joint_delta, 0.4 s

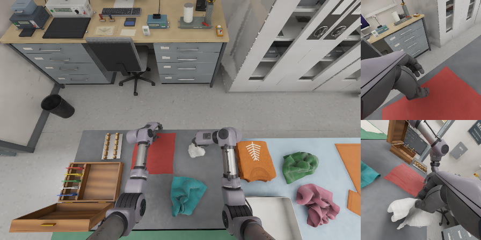R joints 4 -3 98 46 -93 -76, 417 -105 950, 3 21 -98, 12 97 21, 0, tips 14 36 125, 21 50 125, 5 50 126, -12 43 55, -28 40 51. L joints 13 -7 70 20 -51 -17, 528 128 862, -8 -28 -96, -97 25 1, 40, tips 15 -19 124, 23 -74 125, 5 -74 125, -11 -40 67, -27 -38 59. Torso joints 647. Base. Camera 220 -2 1737, 41 -1 -91, -3 -100 0

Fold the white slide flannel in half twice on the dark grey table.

R502480524498484519500t504532486i499483492m500484491r500499501l500499501 L500500500500500500499t500500500i500500500m500500500r500501499l500500500 B500500500
